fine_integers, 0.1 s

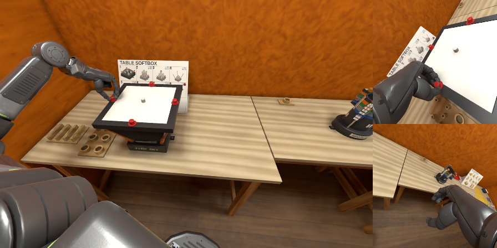R 414 -317 1142, 0 0 -100, 100 0 0, 50, tips 15 14 125, 24 79 125, 6 79 125, -10 40 66, -21 39 60. L 358 575 1050, 0 0 -100, -99 17 0, 9, tips 14 -33 124, 24 -58 125, 6 -57 125, -10 -43 56, -22 -42 51. Base. Head 30 43. Camera 77 42 1395, 60 37 -71, 50 -86 -2
41370,-31671,114167,22220,22205,64,4995,1459,1432,12460,2356,7920,12540,644,7933,12505,-953,4024,6586,-2129,3871,5957,35831,57496,105005,-20249,23995,-51,912,1445,-3327,12388,2374,-5786,12500,613,-5692,12504,-1005,-4316,5582,-2172,-4182,5052,0,0,0,5297,7578

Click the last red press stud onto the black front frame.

41376,-31658,114177,22219,22202,52,5025,1455,1461,12459,2354,7939,12541,640,7938,12501,-957,4016,6587,-2110,3874,5962,35796,57460,104445,-20270,24016,-22,0,1699,-4759,11923,2244,-4881,12184,603,-5326,12360,-1018,-4343,5567,-2134,-4182,5048,0,8,-2,5290,7580
